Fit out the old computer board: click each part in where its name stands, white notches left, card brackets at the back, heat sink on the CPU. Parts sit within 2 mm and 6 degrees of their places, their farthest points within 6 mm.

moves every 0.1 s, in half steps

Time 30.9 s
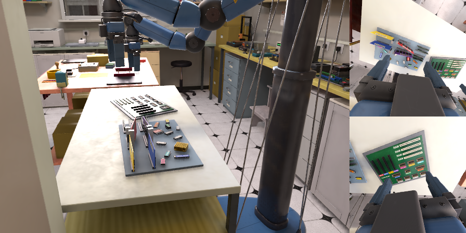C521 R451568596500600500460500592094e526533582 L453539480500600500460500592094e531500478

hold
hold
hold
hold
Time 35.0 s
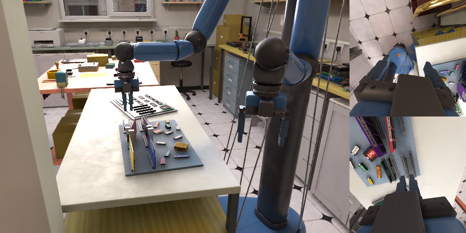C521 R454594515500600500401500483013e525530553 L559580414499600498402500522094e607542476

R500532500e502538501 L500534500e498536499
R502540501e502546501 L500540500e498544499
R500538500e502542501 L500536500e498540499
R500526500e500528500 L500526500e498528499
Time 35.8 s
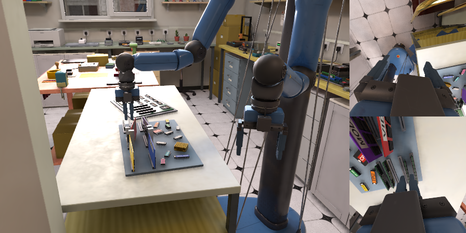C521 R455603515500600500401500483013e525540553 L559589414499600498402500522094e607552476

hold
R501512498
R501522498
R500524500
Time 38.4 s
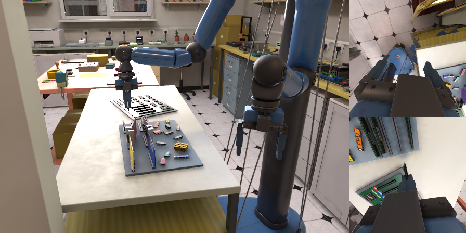C521 R449599541500600499402500478004e526543564 L559590414499600498402500522094e607552476

R478498607500474500500
R480500608500472500500
R480500608502474501500
R478500607503474499500
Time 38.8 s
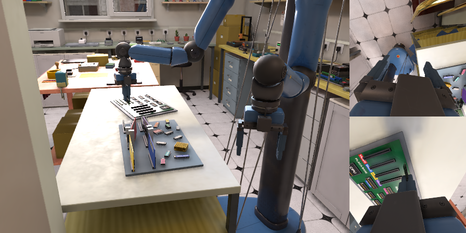C521 R444599568500600499410500457004e524542571 L559590414499600498402500522094e607551476

R478500607503476499500
R478498607502486501500
R479500605
R482504590
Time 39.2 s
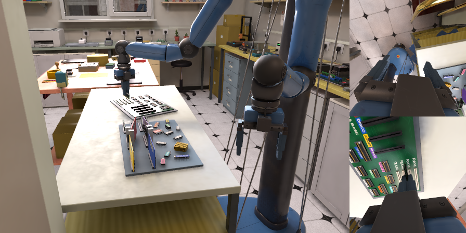C521 R439599591500600500414500449004e519539580 L559590414499600498402500522094e607551476

R486510571500500500500
R491518544
R496524518
R499518506
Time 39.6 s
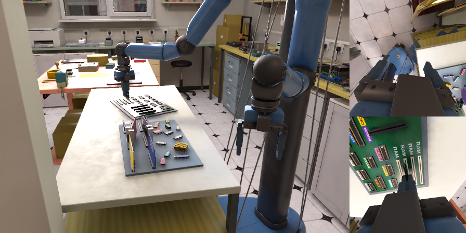C521 R437604599500600500414500449004e515537584 L559590414499600498402500522094e607552476

R499508502 L501500498
R500502500
hold
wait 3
R501500498
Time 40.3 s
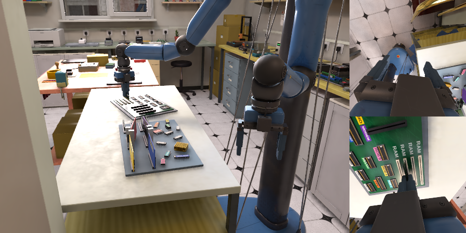C521 R437604600500600500414500449004e515537584 L559590414499600498402500522094e607551476

hold
hold
R501500498
R501502494
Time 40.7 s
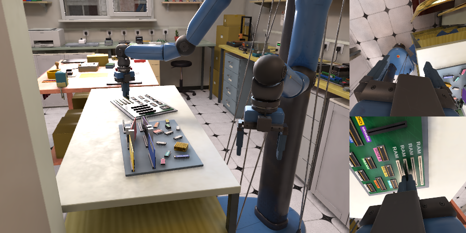C521 R438605599500600500414500449004e515537584 L559590414499600498402500522094e607551476

R500506496
R501512498
R500516500
R500516500
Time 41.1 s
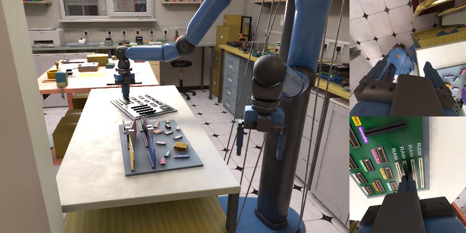C521 R438607599500600500414500449004e515537584 L559590414499600498402500522094e607551476

R500510500
hold
hold
hold
R500522500
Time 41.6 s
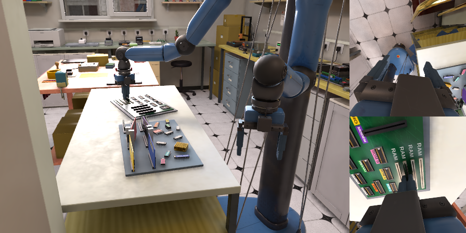C521 R438608599500600500414500449004e515536584 L559590414499600498402500522094e607551476

R501538498
R502542501
R502542501500500500500
hold
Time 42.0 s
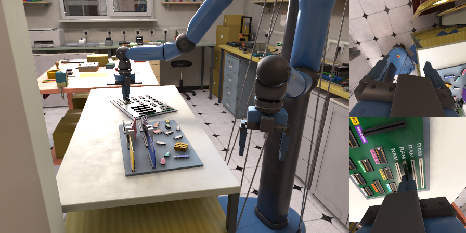C521 R438608599499600500414499449004e514535584 L561590414499600499402499522094e607551476

hold
R503532499
R503524499
R503516499
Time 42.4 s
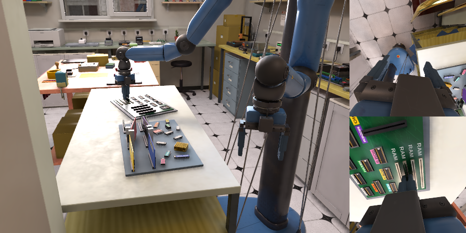C521 R438608599499600500414499449004e515536584 L560590414499600499402499522094e607552476

R501508498
R501504498
R500500500
R500498500
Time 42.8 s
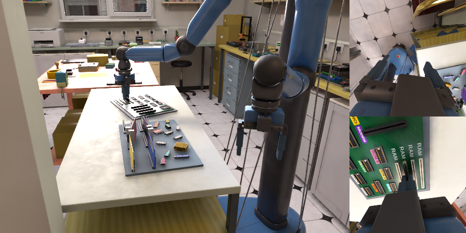C521 R438608599500600500414500449004e515537584 L559590414499600498402500522094e607552476

R500496500
hold
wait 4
R501496498500500500510
R501496498500500500506
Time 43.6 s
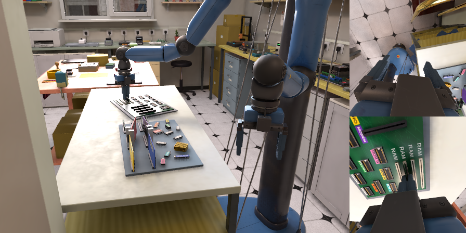C521 R438608599500600500414500449004e516537584 L559590414499600498402500522094e607552476

hold
hold
hold
hold
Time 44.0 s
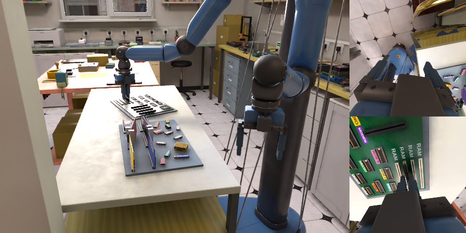C521 R438607598500600500414500449010e516537584 L559590414499600498402500522094e607551476

R502494501
R502482501
R503466495
R508456484
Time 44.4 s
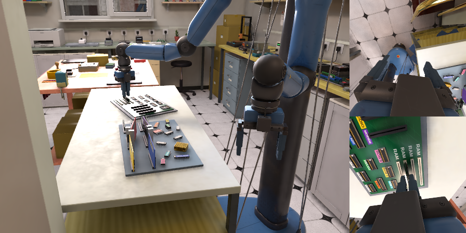C521 R438603598500600500414500449010e517538583 L559590414499600498402500522094e607551476

R514460462
R523478437
R530492418
R534498408500504500500
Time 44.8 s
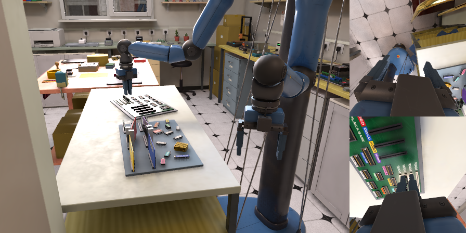C521 R444598583499600500414500450010e523541578 L559590414499600498402500522094e607552476

R536502405500510500500
R536502405500516500500
R533502405498522499500
R535502406498524499500
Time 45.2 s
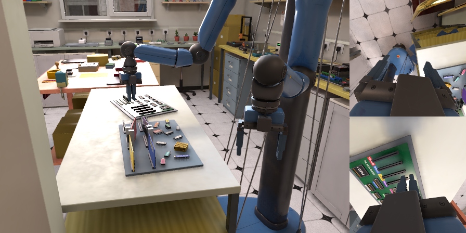C521 R451598561500600500407500462010e530545571 L559590414499600498402500522094e607551476

R536502405498524499500
R534502404500524500500
R533502405500522500500
R535502406497518501500
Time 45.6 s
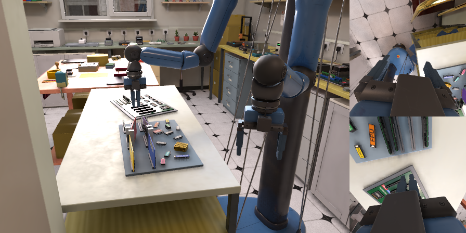C521 R459599540499600501402500478010e535546566 L559590414499600498402500522094e607551476

R535500406497512501500
R534500408498506499500
R530504418
R525508430
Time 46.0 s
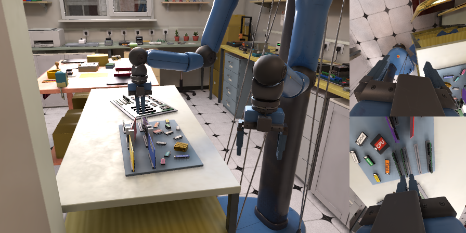C521 R467599521499600500402499483010e537546560 L559590414499600498402500522094e607551476

R518514452
R511520474
R505518489500500500500
R501510498
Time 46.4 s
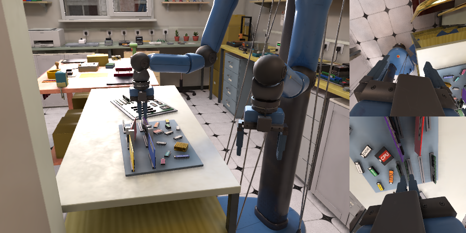C521 R469603515500600500402500483010e537546558 L559590414499600498402500522094e607551476

R500504500
hold
hold
R500510500
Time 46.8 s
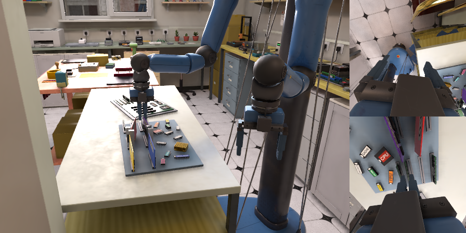C521 R469604515500600500402500483010e537546558 L559590414499600498402500522094e607551476

R497520501
R499522502
R500520500
R500516500
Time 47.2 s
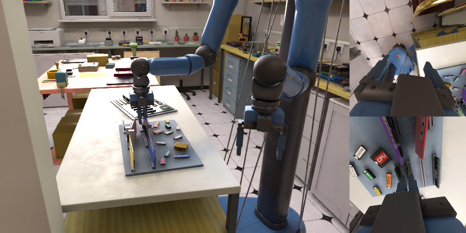C521 R469609515500600500402500483010e537546557 L559590414499600498402500522094e607551476

R500508500
R500504500
hold
hold
R500498500500500500489
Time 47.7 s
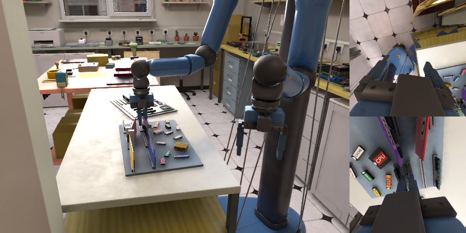C521 R468609515500600500402500483010e536545557 L559590414499600498402500522094e607551476

hold
hold
hold
hold
hold
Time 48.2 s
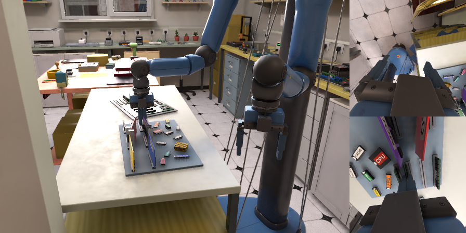C521 R468609515500600500402500483004e536545557 L559590414499600498402500522094e607551476

R500486500
R499472502
R495462511499500502500
R490456524498500503500
